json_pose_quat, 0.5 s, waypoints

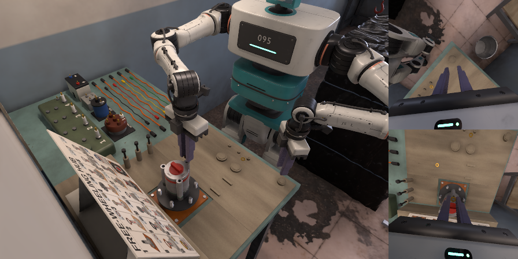R 530 -4 1000, 0 0 -100, 10 100 0, 17. L 288 227 897, 0 0 -100, 71 70 0, 26. Base. Camera 919 358 1602, -56 -47 -68, -65 76 1
{"right": {"position": [0.530, -0.004, 1.000], "rotation": [0.000, 0.050, 0.999, 0.002], "gripper": 0.017}, "left": {"position": [0.288, 0.227, 0.897], "rotation": [0.003, -0.386, -0.923, 0.000], "gripper": 0.026}, "base": [0.000, 0.000, 0.000]}

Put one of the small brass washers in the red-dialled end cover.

{"right": {"position": [0.531, -0.003, 0.982], "gripper": 0.012}}
